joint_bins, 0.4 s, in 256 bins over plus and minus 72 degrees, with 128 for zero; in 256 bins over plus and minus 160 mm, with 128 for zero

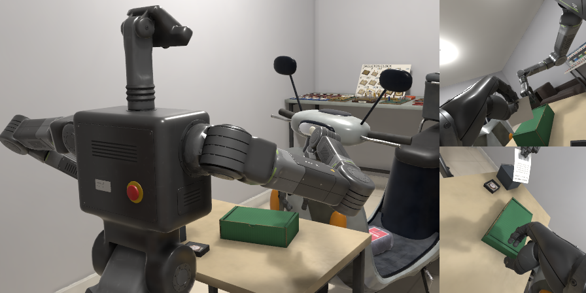R joints 63 33 -55 81 90 -87 -61, 492 -139 892, 3 -10 -99, -19 98 -10, 30, tips 15 24 124, 24 69 125, 6 69 125, -10 40 66, -21 39 60. L joints 9 88 -56 133 46 38 4, 292 154 968, 45 -74 -50, -26 43 -87, 0, tips 15 -42 123, 23 -53 125, 6 -53 125, -10 -43 56, -22 -42 51. Torso joints 293. Base. Camera -787 -795 1407, 79 58 -22, 58 -81 -4

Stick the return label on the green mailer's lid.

128 128 128 128 128 128 128 79 128 128 128 128 128 128 128 128 128 128 128 128 128 128 128 181 94 109 100 56 120 216 0 128 128 128 128 128 128 128 128 128 128 128 128 128 128 128 128 128 128 128
